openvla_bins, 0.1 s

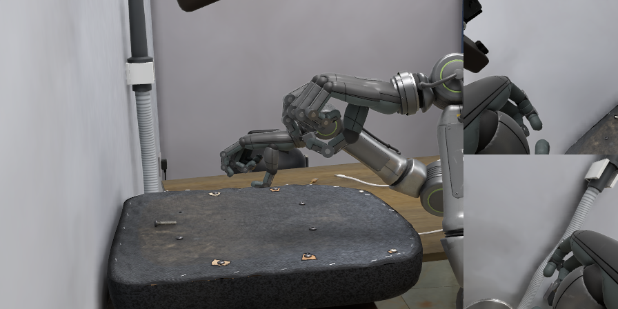R 20 68 1808, -42 90 14, -89 -44 12, 28, tips 19 24 129, 20 88 130, 8 51 89, -12 48 79, -25 47 71. L 102 -17 1173, -64 75 14, 76 64 3, 6, tips 21 -39 128, 22 -73 130, 7 -52 88, -12 -48 78, -25 -46 70. Camera 672, -4 -97 -23

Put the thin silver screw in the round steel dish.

done
